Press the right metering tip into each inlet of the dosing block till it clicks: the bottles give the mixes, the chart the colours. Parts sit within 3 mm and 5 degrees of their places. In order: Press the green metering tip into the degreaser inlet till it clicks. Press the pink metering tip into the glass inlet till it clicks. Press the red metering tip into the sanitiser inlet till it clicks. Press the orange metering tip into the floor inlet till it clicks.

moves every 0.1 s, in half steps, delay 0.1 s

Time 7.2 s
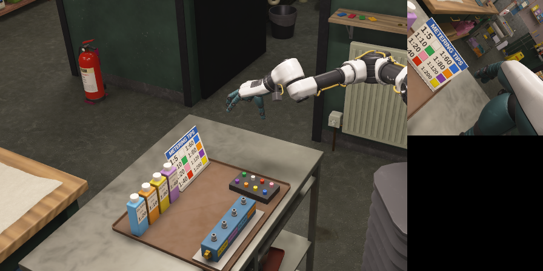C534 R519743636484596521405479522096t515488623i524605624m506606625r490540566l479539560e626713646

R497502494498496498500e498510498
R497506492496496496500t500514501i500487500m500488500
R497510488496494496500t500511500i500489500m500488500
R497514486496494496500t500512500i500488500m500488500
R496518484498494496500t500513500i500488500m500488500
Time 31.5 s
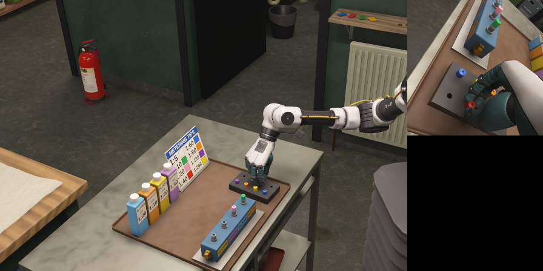C534 R530792606500600500438500422004t515537624i524557625m506556626r490540564l479539558e622748625

R502486498i498492497r500500497l501500497
R500474496500500502500r500500497l500500498
R499456490506502515500l500500498
R496442478509500529500r500500497l500500498
R487434457510500535500
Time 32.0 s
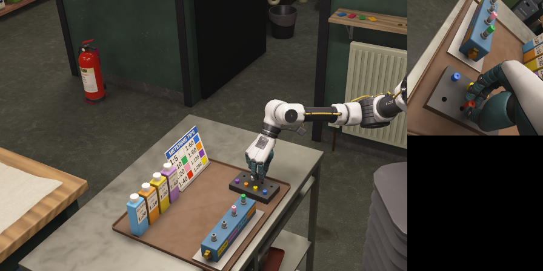C534 R529785604490599503438496422004t515537624i524557625m506556626r490540560l479540554e626743630

R473432436506500536500r500501497l500501498
R461440420501500532500
R454446410499498528500
R452454407496498521500t503515495r500501499l500501499
R450460405494498515500
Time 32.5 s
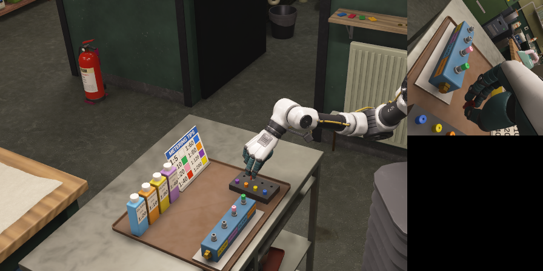C534 R518769583464593504441480421004t515537624i524557625m506555625r490541557l478541552e621757614

R448466405491498507500
R448470405490498501500r499501499l500501499
R448474405491500493500
R445480401492500485500
R445490403495500476500
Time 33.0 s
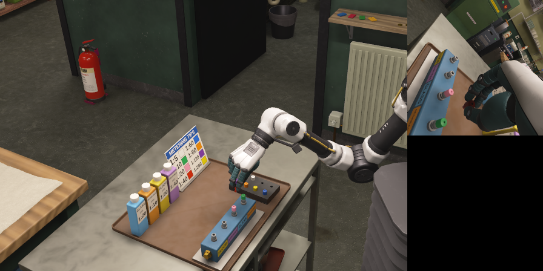C534 R506764562467594497441476423004t516537624i524557625m506555625r490542556l478542551e601765579

R446502407497498472500t502517494i498491496m499492496r500501500
R456516424499498468500t502519493i498490496m499491496
R468528443502500466500t502521492i497489496m499490495
R482530468503500472500m500491496
R492524485502500480500t502520492
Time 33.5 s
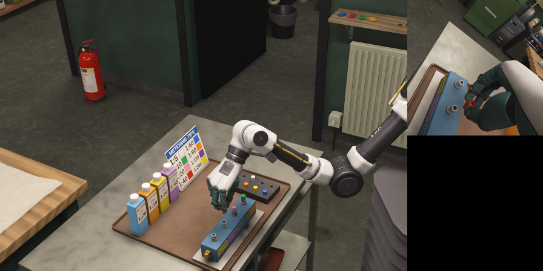C534 R496770544495600496438494422004t516537624i523557626m506555625r490543556l478542551e584755559

R500512496t502517494i498490496m500493497
Rt501514495i499491497m500494497
hold
hold
R502502500t501515494i497490496m499493496
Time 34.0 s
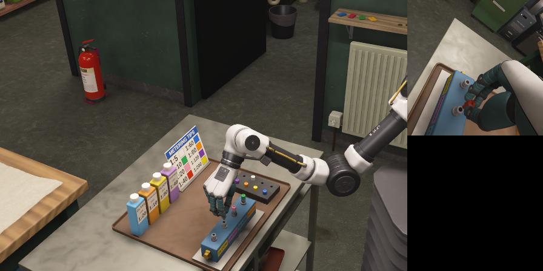C534 R496771544497600496437496422004t516537624i524557626m507555626r490543556l478542551e582754558

R502510500502500500500t501516494
R502512502
R504512500m500493497
R504514500
R504518498
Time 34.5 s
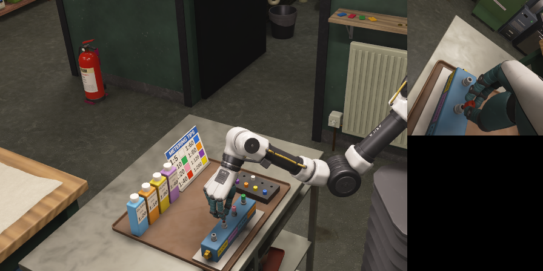C534 R496775545498600497437496422004t516537624i523557626m506555625r490543556l478542551e584755559

R502522498
R502530498t501518493i498489496m499492496
R504534500t502521492i498488495m499491495
R504540500t502523491i498487495m499490495
R502536500i498489496m499490495
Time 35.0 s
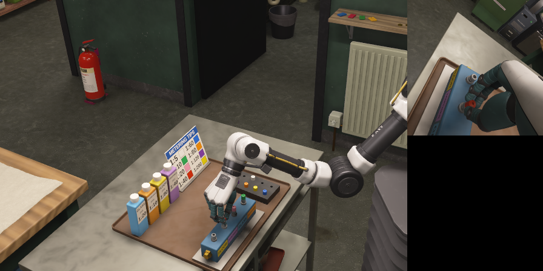C534 R496778545496600497437495422003t516537624i524556625m506554624r490543556l478542551e585756559

R502536500
R502528500
R502520500
R502518500
hold
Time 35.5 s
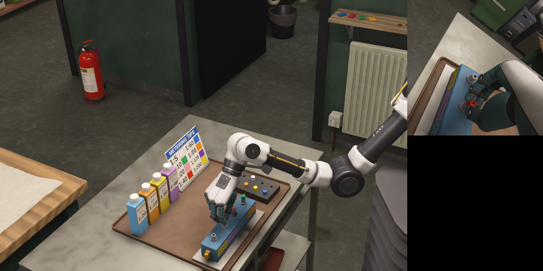C534 R496778545496600497437495422002t515538624i524557625m505553624r490543556l478542551e585756559

hold
R502506498
R502494498
R500494498
R500494498
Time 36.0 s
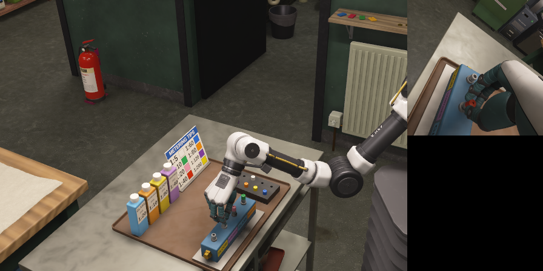C534 R496778545498600497438496422003t515538624i524557626m505554625r490543556l478542551e584756559

Rt502520492
Rt502522491i498488495m500490495
Rt501515495i498491497m501493497
hold
Rt501513496i498493498m500494497
Rt500505499i500497499m499497499
Rt499500500i500501500m499500500
Rt500497499i500503499m499503499
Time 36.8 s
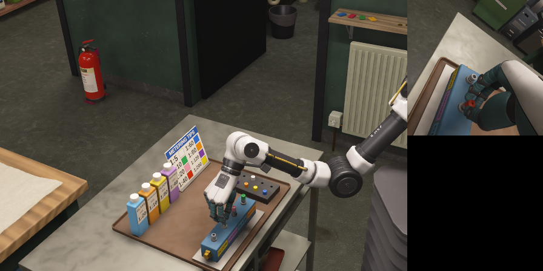C534 R496777545498600497437496422006t516536625i524559626m505555626r490543556l478542551e584756559

Rt500496499i500505499m499505499
Rt500492499i500507499m500510499r500499502l501498503
Rt499494500i500505500m501508500r500498506l500499503
Rr500499504l500499504
R504496498m501501501r500499503l500499502
